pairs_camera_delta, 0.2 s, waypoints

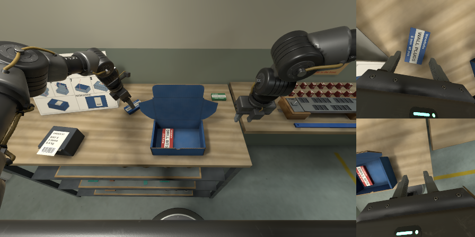R 253 1 573, 0 47 88, 100 1 0, 40. L -271 -86 803, 15 49 86, 71 55 -44, 74. Base. Head 0 52. Camera 640, 0 -62 -79

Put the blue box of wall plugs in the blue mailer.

R: position x=-1 y=+0 z=+1 rotation rx=+0.2 ry=+0.3 rz=+0.2 | L: position x=+3 y=+13 z=+23 rotation rx=+0.1 ry=+0.0 rz=+0.0 | base forward=+0 left=+0 turn_left=+0.0
